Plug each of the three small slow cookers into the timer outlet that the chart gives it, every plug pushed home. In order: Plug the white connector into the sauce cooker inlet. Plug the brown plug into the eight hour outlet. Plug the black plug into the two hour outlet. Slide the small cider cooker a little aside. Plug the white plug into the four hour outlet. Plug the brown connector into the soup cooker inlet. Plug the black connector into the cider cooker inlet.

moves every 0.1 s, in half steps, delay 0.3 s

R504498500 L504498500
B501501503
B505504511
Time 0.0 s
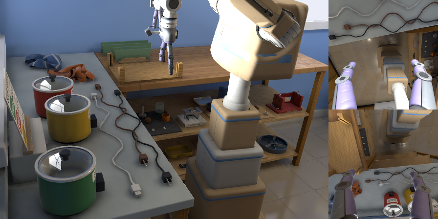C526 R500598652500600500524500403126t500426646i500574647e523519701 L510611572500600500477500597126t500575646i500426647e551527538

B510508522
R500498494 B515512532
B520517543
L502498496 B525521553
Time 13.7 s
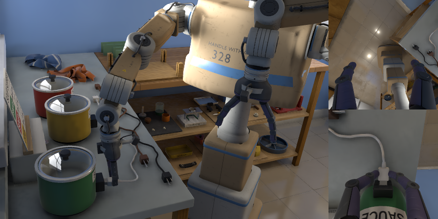C526 R472670470504600501530500405019t500483645i500519646e483580518 L562611453500600500411500546126t500575646i500426647e615527462

R526492514
hold
hold
hold
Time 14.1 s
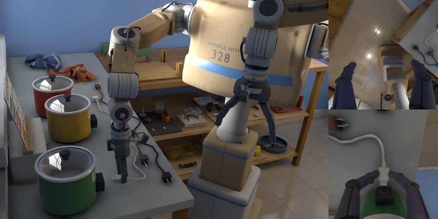C526 R479669473502600500531500405019t500483645i500519646e475577522 L562611454500600500411500546126t500575646i500426647e615527462

hold
hold
R504496506
Rt500527486i500458474
R504498504
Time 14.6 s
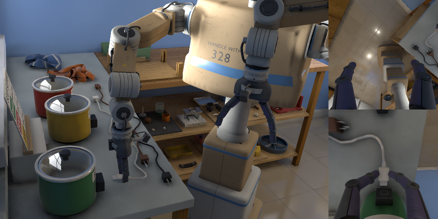C526 R479669473502600501531500405019t500483645i500519646e475577522 L562611454500600500411500546126t500575646i500426647e615527462

hold
hold
R502496504
hold
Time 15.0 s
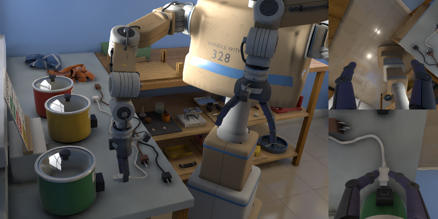C526 R479669473503600501531500405019t500483645i500519646e475577522 L562611454500600500411500546126t500575646i500426647e615527462

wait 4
R492498498
R482502492500500498500
R480504490
R482502492
R488498496
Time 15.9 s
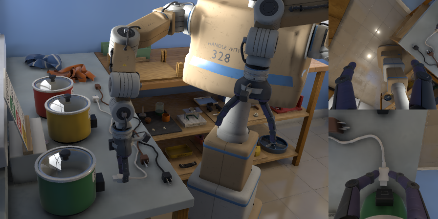C526 R478669473503600501530500405019t500483645i500519646e477578521 L562611454500600500411500546126t500575646i500426647e615527462

R490496500
R490496500
R490496500
R492498502
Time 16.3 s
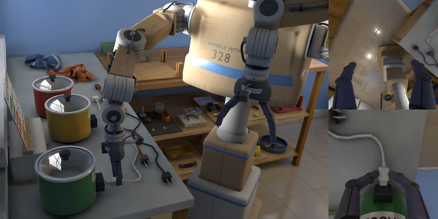C526 R474670470504600501531500405019t500483645i500519646e480579519 L562611454500600500411500546126t500575646i500426647e615527462

R490496502500502502500
R490496502
hold
R490498502
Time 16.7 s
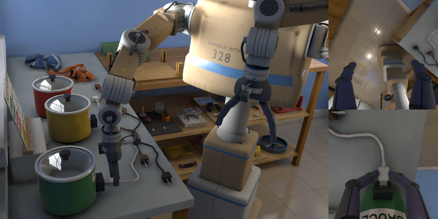C526 R472670470504600501531500405019t500483645i500519646e484580517 L562611454500600500411500546126t500575646i500426647e615527462

hold
hold
R502498510
R512496514
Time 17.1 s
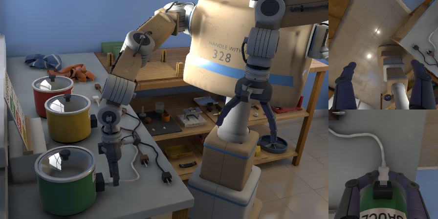C526 R472670470504600502530500405019t500483645i500519646e485580517 L562611454500600500411500546126t500575646i500426647e615527462

R512490514
R506486510498500502500
R500488508
R496492504
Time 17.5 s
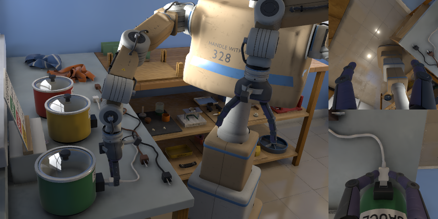C526 R473670470503600501530500405019t500483645i500519646e480579519 L562611453500600500411500546126t500575646i500426647e615527462

R492494500
R492496500
R494496502
R494496502
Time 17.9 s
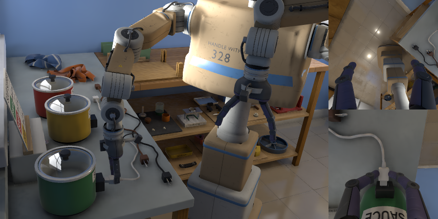C526 R472669471502600500530500405019t500483645i500519646e479578520 L562611454500600500411500546126t500575646i500426647e615527462

hold
hold
R504498508
R512500512
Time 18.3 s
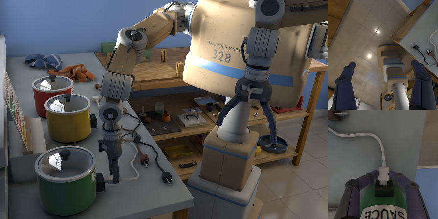C526 R472669470503600501530500405019t500483645i500519646e480578519 L562611454500600500411500546126t500575646i500426647e615527462

R512504510500498500500
R506508504500498498500
R500506500
R496504500
